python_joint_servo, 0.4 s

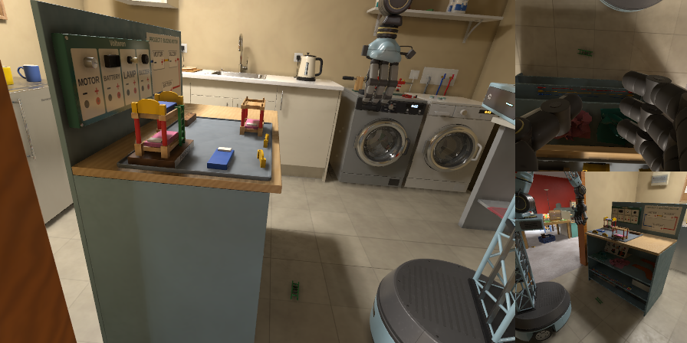R joints 14 17 22 133 -11 32 -97, 512 45 1027, 0 0 -100, -40 92 0, 40, tips 0 -33 176, 30 30 178, 0 31 179, -30 31 178. Torso joints 565. Base. Camera 438 1088 1139, 38 -83 -40, -89 -44 8
arm.servo_j([0.249, 0.291, 0.384, 2.319, -0.200, 0.558, -1.690])
arm.gripper.move(0.040)
arm.move_thumb(0.000, -0.033, 0.176)
arm.move_index(0.030, 0.030, 0.178)
arm.move_middle(0.000, 0.031, 0.179)
arm.move_ring(-0.030, 0.031, 0.178)
torso.move(0.565)
base.move(0.000, 0.000, 0.000)

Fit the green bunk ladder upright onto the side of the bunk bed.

arm.servo_j([0.250, 0.291, 0.385, 2.320, -0.202, 0.556, -1.688])
arm.gripper.move(0.041)
arm.move_middle(0.000, 0.031, 0.178)
torso.move(0.522)
